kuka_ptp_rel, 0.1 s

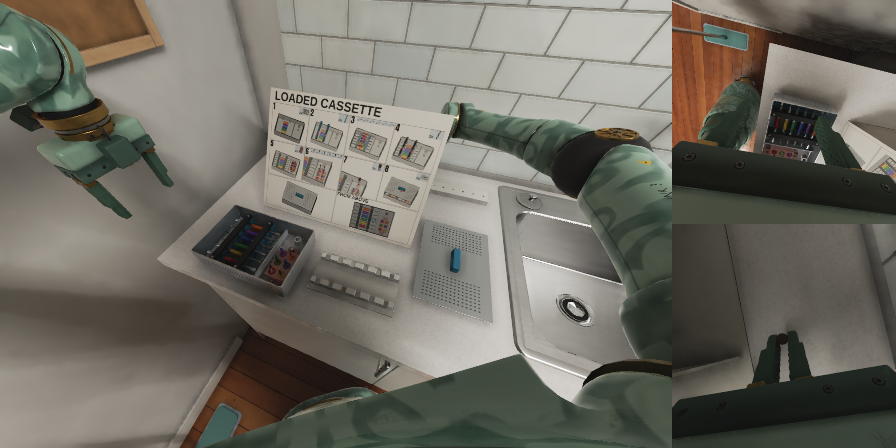R joints 90 41 -99 50 -78 68 -75, 651 -327 34, 28 41 -87, 83 -56 0, 11. L joints 100 45 -80 93 140 -130 -30, 509 253 191, 0 1 -100, 82 -57 -1, 78. Torso joints 346. Base. Head -13 50. Camera 138 -17 467, 63 -14 -77, -22 -97 0

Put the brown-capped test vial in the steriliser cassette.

R: PTP_REL {A1 0.89, A2 0.50, A3 -0.20, A4 0.97, A5 -0.36, A6 0.47, A7 0.61}
R: GRIP(8.8)
L: PTP_REL {A1 0.02, A2 0.03, A3 0.00, A4 0.07, A5 0.02, A6 0.00, A7 0.03}
